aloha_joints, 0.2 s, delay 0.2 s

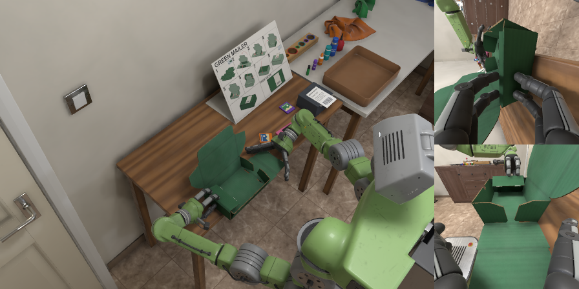R joints 26 8 62 4 115 -137 27, 511 -170 811, 0 94 -34, 100 0 0, 126, tips 18 -101 127, 18 98 133, -18 98 133, -18 -102 129. L joints 17 1 61 25 111 -128 -53, 543 103 840, 3 -91 -41, -1 41 -91, 24, tips 19 20 147, 18 -20 147, -18 -20 147, -18 20 146. Torso joints 619. Base. Camera -10 659 2182, 42 -45 -79, -72 -69 0
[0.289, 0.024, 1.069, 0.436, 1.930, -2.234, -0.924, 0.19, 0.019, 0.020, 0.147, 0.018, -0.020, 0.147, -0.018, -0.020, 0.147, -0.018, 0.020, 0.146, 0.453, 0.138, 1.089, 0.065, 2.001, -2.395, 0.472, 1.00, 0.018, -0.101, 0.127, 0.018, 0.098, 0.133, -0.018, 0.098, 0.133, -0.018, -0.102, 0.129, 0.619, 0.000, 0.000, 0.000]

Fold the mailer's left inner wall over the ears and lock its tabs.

[0.285, 0.019, 1.096, 0.404, 1.917, -2.227, -0.931, 0.08, 0.019, 0.021, 0.147, 0.018, -0.013, 0.145, -0.018, -0.014, 0.145, -0.018, 0.019, 0.146, 0.331, 0.092, 1.029, 0.153, 2.065, -2.272, 0.447, 1.00, 0.018, -0.100, 0.128, 0.018, 0.102, 0.129, -0.018, 0.103, 0.128, -0.018, -0.102, 0.128, 0.615, 0.000, 0.000, 0.000]
